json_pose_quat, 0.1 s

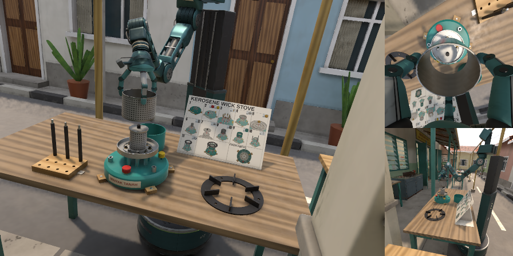R 497 255 336, 0 -1 -100, -33 -94 1, 119, tips 0 -68 153, 59 34 153, -59 34 153. Base. Camera 997 1070 595, -65 -67 -36, -74 66 12
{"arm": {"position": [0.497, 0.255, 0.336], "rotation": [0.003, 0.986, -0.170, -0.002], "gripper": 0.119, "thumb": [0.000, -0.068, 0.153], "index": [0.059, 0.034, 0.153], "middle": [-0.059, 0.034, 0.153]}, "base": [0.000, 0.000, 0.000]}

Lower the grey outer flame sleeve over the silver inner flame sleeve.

{"arm": {"position": [0.497, 0.259, 0.300], "rotation": [0.001, 0.986, -0.167, 0.001], "gripper": 0.104, "thumb": [0.000, -0.051, 0.154], "index": [0.036, 0.020, 0.153], "middle": [-0.037, 0.019, 0.153]}}
